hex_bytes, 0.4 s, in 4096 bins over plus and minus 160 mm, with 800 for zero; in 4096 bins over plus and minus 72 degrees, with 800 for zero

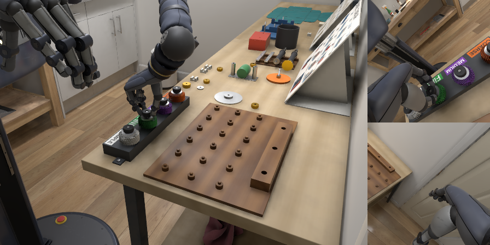R -169 140 370, 0 100 0, 96 0 -27, 96, tips 15 -12 123, 21 106 124, 4 106 125, -13 107 122, -28 104 102. L -98 396 725, 0 100 -1, 87 0 -49, 17, tips 16 -30 124, 24 -62 125, 6 -63 125, -10 -43 56, -22 -42 51. Base. Camera 472, 0 51 86, 100 1 0

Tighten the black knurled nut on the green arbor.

8008008008008008000008008008008008008008008008008008008008008008007FF80C7F7802800BB8F9E7FA8178067FC8117FA7F8810803800800800800800800800800800
